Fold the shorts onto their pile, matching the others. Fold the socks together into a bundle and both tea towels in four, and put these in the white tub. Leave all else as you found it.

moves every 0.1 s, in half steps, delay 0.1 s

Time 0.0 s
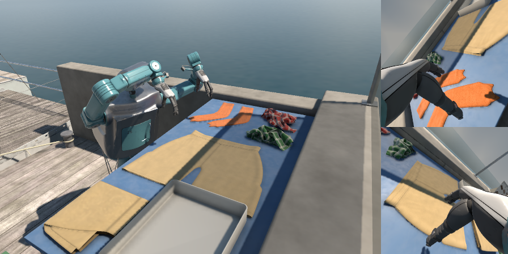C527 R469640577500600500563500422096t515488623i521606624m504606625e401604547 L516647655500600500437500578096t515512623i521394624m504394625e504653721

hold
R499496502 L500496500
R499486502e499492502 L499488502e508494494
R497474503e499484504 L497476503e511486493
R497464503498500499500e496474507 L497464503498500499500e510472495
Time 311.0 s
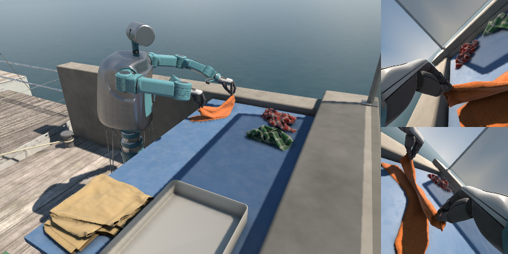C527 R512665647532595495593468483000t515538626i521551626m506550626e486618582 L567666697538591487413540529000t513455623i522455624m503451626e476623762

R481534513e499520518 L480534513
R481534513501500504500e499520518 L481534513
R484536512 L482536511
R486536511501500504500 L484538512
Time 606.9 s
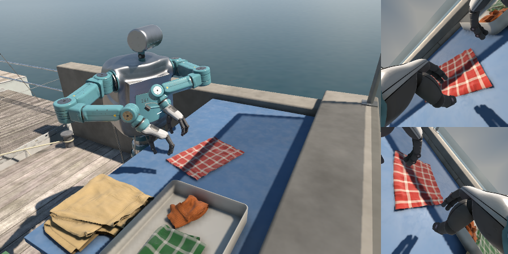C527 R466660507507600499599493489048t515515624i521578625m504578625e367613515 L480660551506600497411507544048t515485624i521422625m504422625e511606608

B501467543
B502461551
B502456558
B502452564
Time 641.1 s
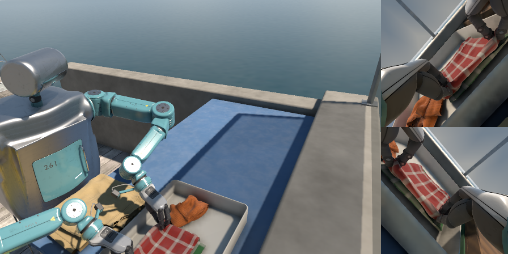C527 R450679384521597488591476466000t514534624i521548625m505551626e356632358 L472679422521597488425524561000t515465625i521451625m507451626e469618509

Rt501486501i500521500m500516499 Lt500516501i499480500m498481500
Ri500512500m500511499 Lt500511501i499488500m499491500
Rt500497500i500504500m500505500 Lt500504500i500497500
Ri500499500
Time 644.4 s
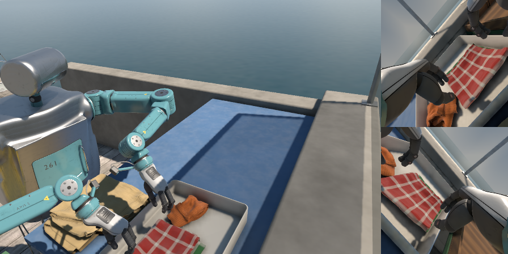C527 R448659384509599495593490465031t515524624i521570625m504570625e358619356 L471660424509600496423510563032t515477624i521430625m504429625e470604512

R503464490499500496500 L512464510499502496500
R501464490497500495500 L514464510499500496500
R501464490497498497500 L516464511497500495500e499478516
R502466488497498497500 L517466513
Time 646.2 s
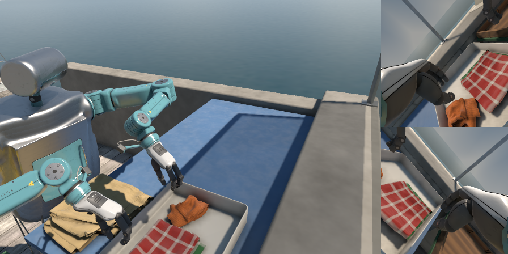C527 R449642378515598491593483466034t515522624i521571625m504572625e356612355 L479642430515599492425517563035t515478624i521428625m504428625e470596521

R490482497499500498500t500483500i500517500m500516500 L497480510497500497500t500517500i500484500m500483500
R489476497499500496500t500482500i500517500m500517500 L498476512497500497500t500518500i500482500m500483500
R489472497497500495500t500482500i500517500m500518500 L498474514497500495500t500518500i500483500m500482500
R488472498t500483499i500513500m500518500 L496472513t500518499i500483499m500482500e496480513
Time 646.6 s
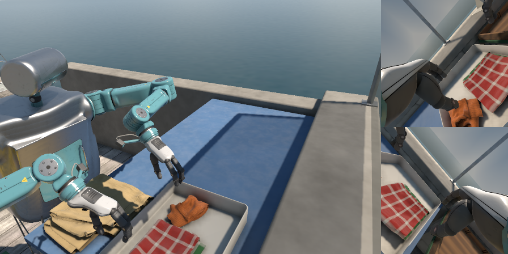C527 R447638378518598490592480466074t515502625i521592626m504592626e354610354 L478638432517598490425520563074t515497625i521408626m504408626e470595524

R487472496499498498500t500488498 L497470511497500495500
R489474497497498495500i500506499 L497474511
R490480497 L497480510499500498500
R494486498 L498486508t500501500
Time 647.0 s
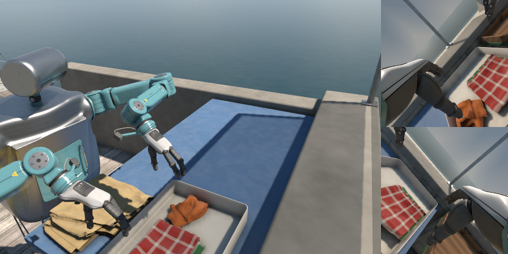C527 R444632377521597488592476468096t515488623i521604625m504606626e351608353 L477632434520597488426523563096t515512623i521394624m504394626e469591527

R494488498 L501490504
L501494502
R500498500499500498500
hold
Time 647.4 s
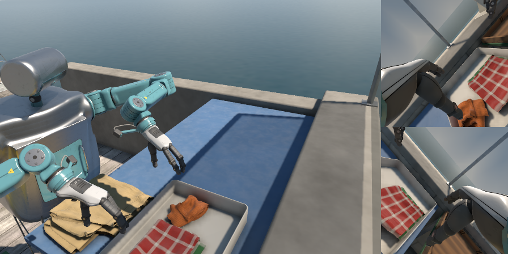C527 R443630377521597488592476468096t515487623i521604625m504606626e350607352 L477630435520597488426523563096t515512623i521394624m504393626e469590528

R500500500500500500500
hold
hold
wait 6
B497501500
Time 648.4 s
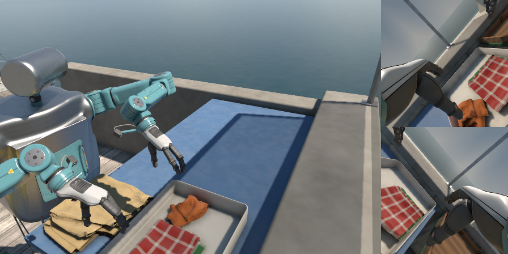C527 R444630377521597488592476468096t515487623i521604625m504606626e350607352 L477630435520597488426523563096t515512623i521394624m504393626e469590528

B490504500
L498498501498500499500 B480507500
B470511500
B461514500
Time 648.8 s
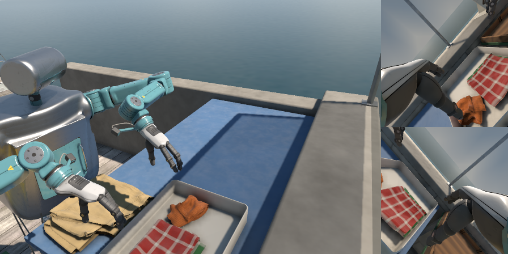C527 R440630382521597488592476468096t515487623i521604625m504607626e348607356 L474630440520597488426524563096t515512623i521394624m504393626e466590532

B454516500
B448518500
B443520499
B439521499
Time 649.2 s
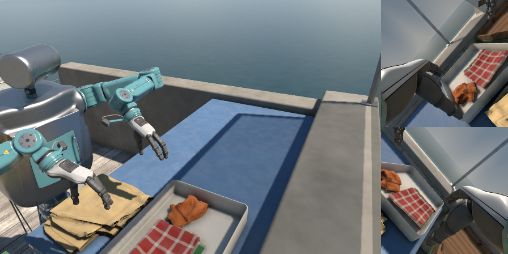C527 R424630403521597488591476468096t515487623i521604625m504607626e331607378 L458630461521597488426524563096t515512623i521394624m504393626e450590554

B437522500
B438522500
B440521500
B443520500
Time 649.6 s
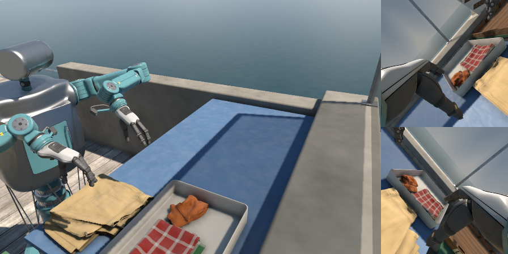C527 R407630426521597488591476468096t515487623i521604625m504607626e313607402 L440630484521597487426524563096t515512623i521394624m504393626e432590577

B448518500
B454516499
B462513499
B470510500
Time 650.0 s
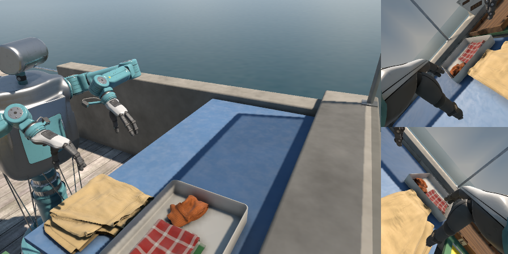C527 R394630442522597488591476468096t515487623i521604625m504607626e303607416 L428630500521597487426524563096t515512623i521394624m504393626e422590591

B479507500
B489504500
hold
hold
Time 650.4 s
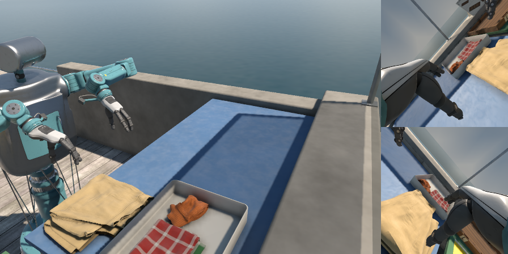C527 R389630449522597488591476468096t515487623i521604625m504607626e296607424 L423630507521597487426524563096t515512623i521394624m504393626e415591600

hold
hold
hold
hold
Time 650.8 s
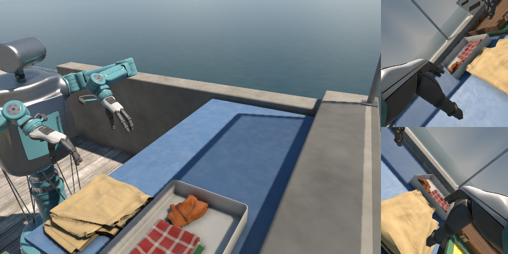C527 R390630448521597488591476468096t515487623i521604625m504607626e296607424 L424630507521597487426524563096t515512623i521394624m504393626e416590599

hold
hold
hold
hold
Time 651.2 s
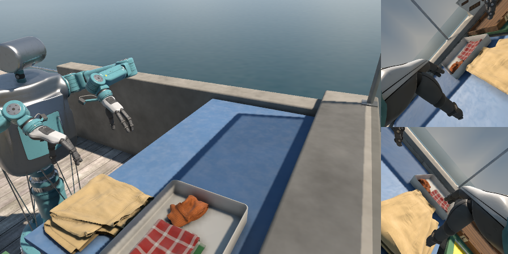C527 R390630448521597488591476468096t515487623i521604625m504607626e296607424 L423630507521597487426524563096t515512623i521394624m504393626e416590599

hold
hold
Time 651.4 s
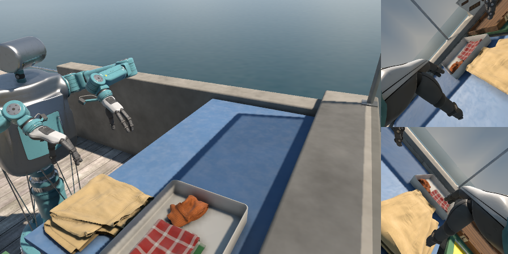C527 R390630448521597488591476468096t515487623i521604625m504607626e296607424 L423630507521597487426524563096t515512623i521394624m504393626e416590599

hold
hold
hold
hold
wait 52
done
